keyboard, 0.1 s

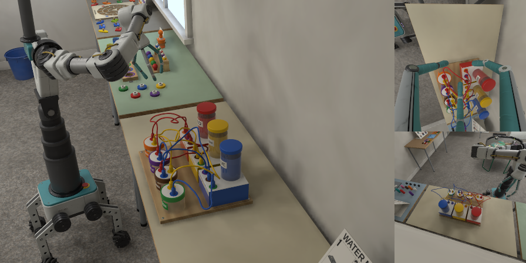R -228 887 1876, 29 96 -4, 90 -29 -33, 69, tips 0 -41 200, 35 21 200, -35 20 200. Base. Camera 1224, -2 54 84, 100 3 0

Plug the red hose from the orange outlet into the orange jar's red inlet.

esc
